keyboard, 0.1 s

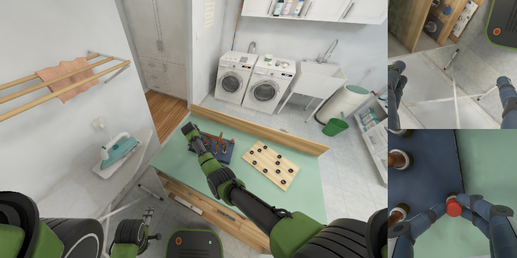R 0 784 568, -3 100 -1, -49 -3 -87, 14, tips 0 -16 143, 12 14 146, -12 17 147. L -219 799 77, -1 90 44, 2 44 -90, 126, tips 0 75 145, 12 -74 147, -12 -74 147. Base. Camera 1711, 0 73 68, 100 0 0

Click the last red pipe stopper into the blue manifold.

R> r11 z4 thumb 0 -1 -1 index 0 2 0 middle 0 2 -1
